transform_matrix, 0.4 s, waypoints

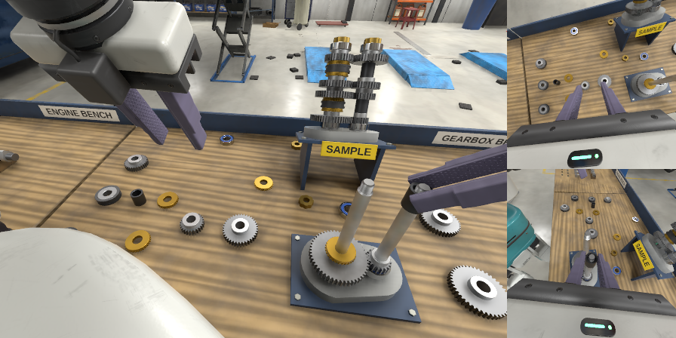R 446 32 228, -22 70 -68, 95 30 0, 28. L 285 314 276, 40 21 -89, 46 -89 0, 47. Base. Head 40 40. Camera 135 55 454, 58 49 -64, 65 -76 0
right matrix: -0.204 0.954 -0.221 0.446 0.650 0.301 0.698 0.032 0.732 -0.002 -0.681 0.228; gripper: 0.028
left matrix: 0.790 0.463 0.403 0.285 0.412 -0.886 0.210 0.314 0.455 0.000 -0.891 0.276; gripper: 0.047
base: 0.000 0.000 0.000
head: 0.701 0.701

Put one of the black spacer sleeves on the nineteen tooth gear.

right matrix: -0.204 0.953 -0.222 0.446 0.652 0.301 0.696 0.032 0.731 -0.002 -0.683 0.152; gripper: 0.000
left matrix: 0.789 0.463 0.403 0.285 0.412 -0.886 0.212 0.314 0.455 -0.001 -0.890 0.275
